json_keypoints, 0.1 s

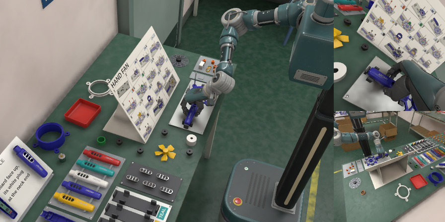R 428 112 781, -1 2 -100, 100 0 -1, 24, tips 14 26 124, 23 65 125, 5 65 125, -10 43 56, -22 42 51. Base. Camera 197 1239 1963, 20 -67 -72, -94 -34 5
{"arm": {"points": [428.7, 109.7, 900.6, 406.0, 111.6, 780.8, 449.9, 111.6, 780.5], "thumb": [14.0, 26.0, 123.9], "index": [22.7, 64.7, 125.1], "middle": [5.1, 65.0, 125.2], "ring": [-10.3, 42.7, 55.7], "little": [-22.1, 42.0, 51.1]}, "base": [0.0, 0.0, 0.000]}

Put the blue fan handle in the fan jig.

{"arm": {"points": [428.7, 109.8, 900.5, 413.2, 111.7, 780.7, 442.5, 111.7, 780.5], "thumb": [16.0, 50.5, 115.9], "index": [21.8, 51.7, 121.2], "middle": [5.5, 53.0, 120.2], "ring": [-10.6, 42.1, 55.9], "little": [-21.5, 41.2, 50.8]}, "base": [-0.1, 0.1, 0.000]}
